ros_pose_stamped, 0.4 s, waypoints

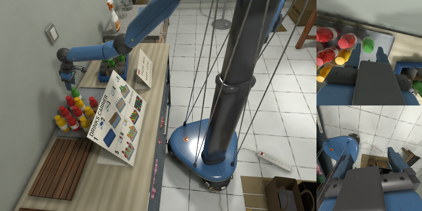R 321 -495 975, 0 0 -100, 0 -100 0, 94. L 260 829 949, 9 24 -97, 94 -34 0, 44. Base. Camera -736 491 1761, 64 -11 -76, -25 -96 -7
right_pose: {position: {x: 0.3206, y: -0.4948, z: 0.9746}, orientation: {x: 1.000, y: 0.000, z: -0.001, w: 0.000}}
right_gripper: {position: 0.0940}
left_pose: {position: {x: 0.2598, y: 0.8290, z: 0.9488}, orientation: {x: -0.813, y: -0.569, z: -0.105, w: 0.073}}
left_gripper: {position: 0.0436}
base: {forward: 0.0000, left: 0.0000, turn_left: 0.000}

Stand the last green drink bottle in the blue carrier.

right_pose: {position: {x: 0.3207, y: -0.4949, z: 0.9745}, orientation: {x: 1.000, y: 0.000, z: -0.001, w: 0.000}}
left_pose: {position: {x: 0.2590, y: 0.8292, z: 0.9192}, orientation: {x: -0.812, y: -0.569, z: -0.109, w: 0.073}}
left_gripper: {position: 0.0376}
base: {forward: -0.0001, left: 0.0001, turn_left: 0.000}
